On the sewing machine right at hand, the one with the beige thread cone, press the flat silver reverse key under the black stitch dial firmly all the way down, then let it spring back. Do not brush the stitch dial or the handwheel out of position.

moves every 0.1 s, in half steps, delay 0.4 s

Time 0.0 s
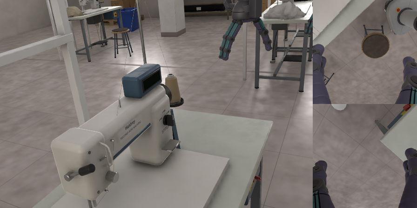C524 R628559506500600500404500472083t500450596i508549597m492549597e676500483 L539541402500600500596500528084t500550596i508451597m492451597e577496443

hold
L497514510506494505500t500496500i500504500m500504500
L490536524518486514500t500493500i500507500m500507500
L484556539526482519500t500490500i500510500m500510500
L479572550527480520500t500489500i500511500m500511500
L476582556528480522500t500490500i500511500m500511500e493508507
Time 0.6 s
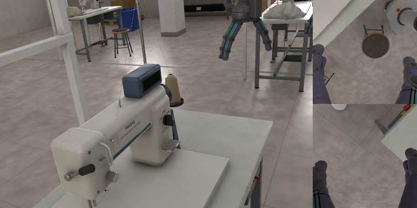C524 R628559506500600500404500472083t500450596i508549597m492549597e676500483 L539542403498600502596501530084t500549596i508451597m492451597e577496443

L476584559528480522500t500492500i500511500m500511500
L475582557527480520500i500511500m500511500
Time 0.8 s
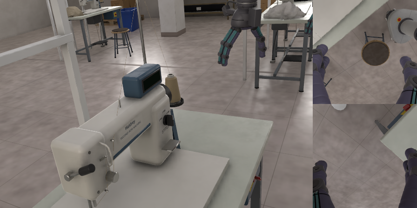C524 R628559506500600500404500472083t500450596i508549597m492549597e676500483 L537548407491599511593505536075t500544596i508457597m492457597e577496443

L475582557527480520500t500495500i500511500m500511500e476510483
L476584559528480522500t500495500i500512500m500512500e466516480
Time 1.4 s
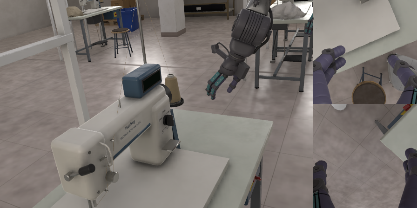C524 R628559506500600500404500472083t500450596i508549597m492549597e676500483 L528575426464587534581511558044t500531596i508476597m492476597e571499440

L475584557526480523500t500490500
L475584557528478522500i500501500m500501500
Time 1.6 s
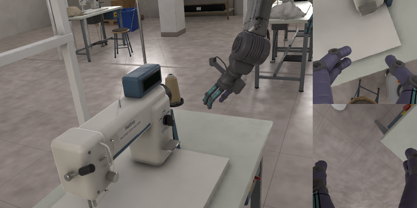C524 R628559506500600500404500472083t500450596i508549597m492549597e676500483 L526584432455580539575510565033t500527596i508483597m492483597e566503438

L476584559528478522500t500490497i500509497m500509497
L479574552528478522500t500498500i500501500m500501500
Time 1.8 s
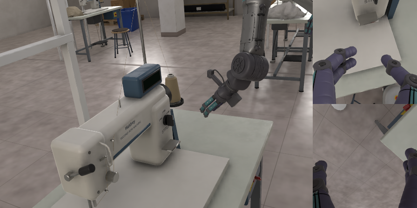C524 R628559506500600500404500472083t500450596i508549597m492549597e676500483 L524590437448575542571509570026t500523597i508486597m492486597e563506438

L486558542527480520500t500498500i500501500m500501500e472592461
L491534526520484515500t500492497i500505498m500505498e481564457
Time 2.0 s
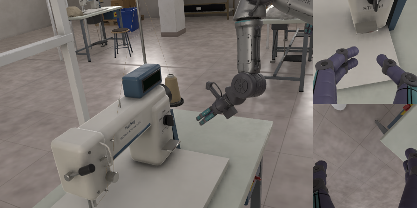C524 R628559506500600500404500472083t500450596i508549597m492549597e676500483 L520602445437563545563507578017t500516597i508488597m492488597e554521438

L494512509510492507500t500498500i500498500m500498500e492530476
Le497508490
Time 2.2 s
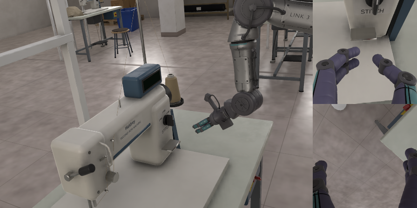C524 R628559506500600500404500472083t500450596i508549597m492549597e676500483 L518608449431556545558505582011t500513595i508491596m492491596e552526437

Li500496501m500496501
Lt500502501
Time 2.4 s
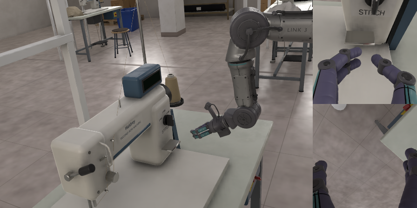C524 R628559506500600500404500472083t500450596i508549597m492549597e676500483 L516614453423545544550501587009t500512596i508491596m492491596e548539431

hold
L481504511
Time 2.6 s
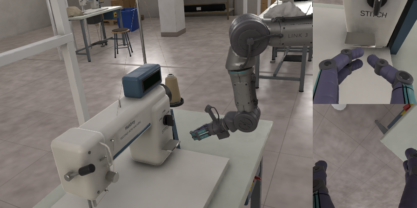C524 R628559506500600500404500472083t500450596i508549597m492549597e676500483 L516614453422544544549500587005t500509595i508492596m492492596e548540430

L450514526
Re500502500 L434522535e502532513
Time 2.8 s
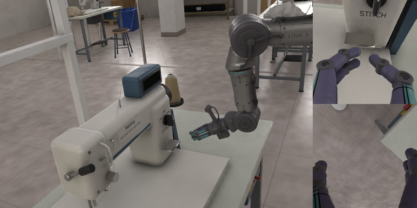C524 R628559506500600500404500472083t500450596i508549597m492549597e676499483 L516614454422544544549500587010t500511596i508490596m492490596e548540430

L436526538e504540509
L453530531e505544511
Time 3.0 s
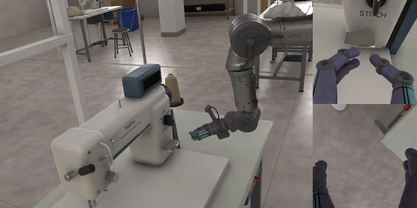C524 R628559506500600500404500472083t500450596i508549597m492549597e676499483 L515615454422544544549500587010t500511596i508490596m492490596e548540430

L471532518e508542514
L486532508e508538511
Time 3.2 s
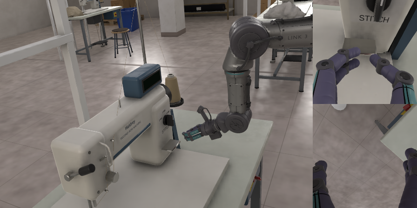C524 R628559506500600500404500472083t500450596i508549597m492549597e676500483 L507617458422544544550500587011t500511596i508490596m492490596e548544431

L497530502e507534507
L500528500e509530509
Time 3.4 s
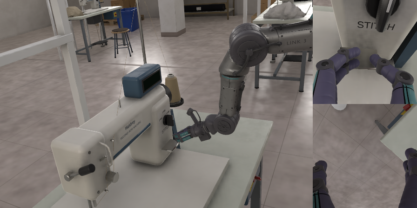C524 R628559506500600500404500472083t500450596i508549597m492549597e676500483 L502620462422544544550500587011t500511596i508490596m492490596e549548433

L500526500e507530507
L503520500e505522504
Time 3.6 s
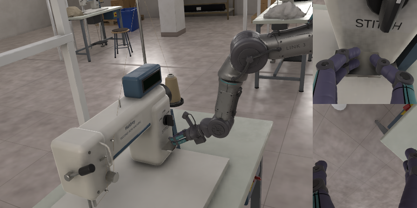C524 R628559506500600500404500472083t500450596i508549597m492549597e676500483 L500624463422544544549500587011t500511596i508490596m492490596e550553434

Lm500499502e502512499
L502514499
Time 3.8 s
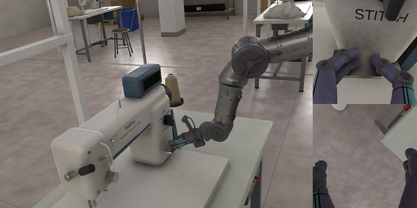C524 R628559506500600500404500472083t500450596i508549597m492549597e676500483 L500627463422544544549500587010t500511596i508490596m492490596e550556435

hold
Lt500501500i500499500m500498502
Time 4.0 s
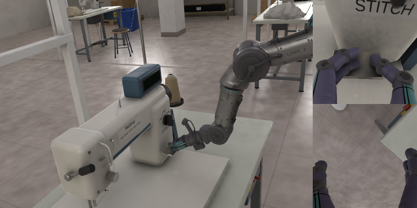C524 R629559506500600500404500472083t500450596i508549597m492549597e676500483 L500628463421543545549500587011t500511596i508490596m492490595e551557435

L503502500t500505500i500495500m500493503
L503482500t500508500i500492500m500488503
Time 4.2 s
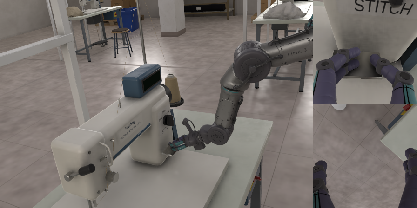C524 R629559506500600500404500472083t500450596i508549597m492549597e676500483 L499628463421543544549500587010t500511596i508490596m492490595e551558434

L505464496t500510500i500489501m500483502
L510456493500500500500t500511500i500488501m500477501
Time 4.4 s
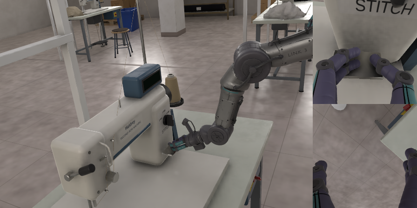C524 R629559506500600500404500472083t500450596i508549597m492549597e676500483 L499628463421543544549501587010t500511596i508489596m492490595e551558434

L526456484t500512500i500488500m500475498
L546456472t500512500i500488500m500487498
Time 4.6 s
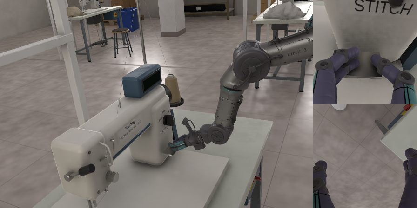C524 R628559506500600500404500472083t500450596i508549597m492549597e676500483 L500626463422544544549500587016t500515596i508486596m492489596e550555433

L555464468t500512500i500488500m500493499
L553474471t500512500i500488500m500495500
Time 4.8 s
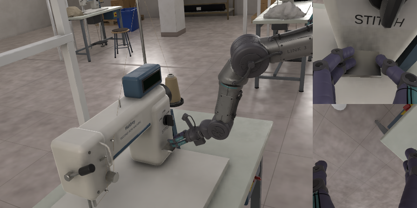C524 R628559506500600500404500472083t500450596i508549597m492549597e676500483 L501622462422544544549500587032t500521596i508480597m492477598e548551430

L550482477t500512499i500488499m500493500
L550484477t500512500i500488499m500490500
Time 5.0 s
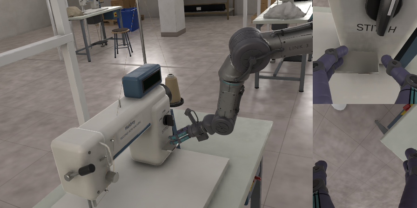C524 R628559506500600500404500472083t500450596i508549597m492549597e676500483 L505617459422544544549501587048t500528596i508473597m492465597e547546423

L551482471t500512500i500488500m500490500
L553480467t500508500i500492500
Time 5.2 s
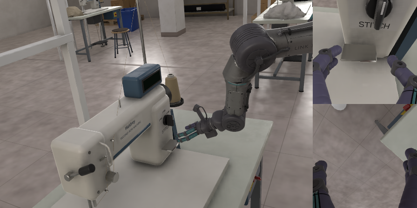C524 R628559506500600500404500472083t500450596i508549597m492549597e676500483 L511614456422544544549501587060t500535596i508466597m492463597e547544415

L537486476
L515494489
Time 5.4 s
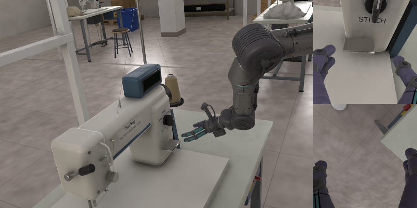C524 R628559506500600500404500472083t500450596i508549597m492549597e676500483 L516612454422544544550500587073t500542596i508459597m492458597e547542414

hold
hold
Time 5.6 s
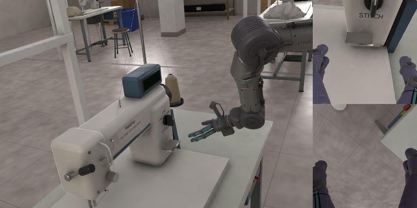C524 R628559506500600500404500472083t500450596i508549597m492549597e676500483 L522610451422544544550500587084t500549596i508451597m492452597e547539416

hold
hold
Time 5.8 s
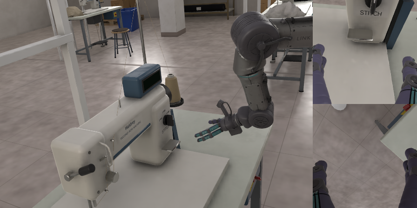C524 R628559506500600500404500472083t500450596i508549597m492549597e676500483 L524610449422544544549500587084t500550596i508451597m492451597e547538417

hold
hold
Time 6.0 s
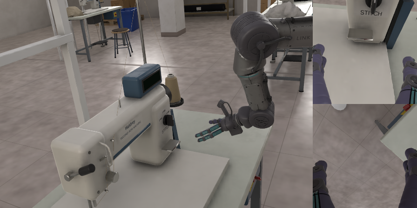C524 R628559506500600500404500472083t500450596i508549597m492549597e676500483 L524610449422544544549500587084t500550596i508451597m492451597e547538417

hold
hold
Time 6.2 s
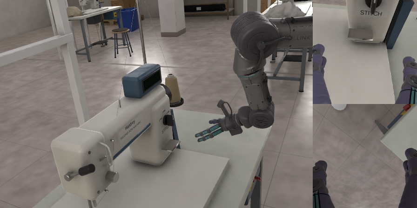C524 R628559506500600500404500472083t500450596i508549597m492549597e676500483 L524610449422544544549500587084t500550596i508451597m492451597e547538417

hold
hold
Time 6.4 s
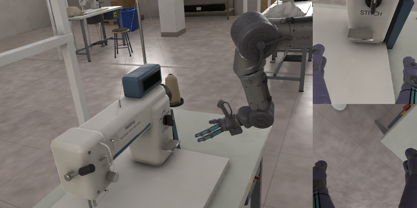C524 R628559506500600500404500472083t500450596i508549597m492549597e676500483 L524610449422544544549500587084t500550596i508451597m492451597e547538417

hold
hold
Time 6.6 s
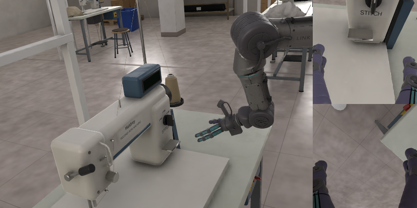C524 R628559506500600500404500472083t500450596i508549597m492549597e676500483 L524610449422544544549500587084t500550596i508451597m492451597e547538417

done
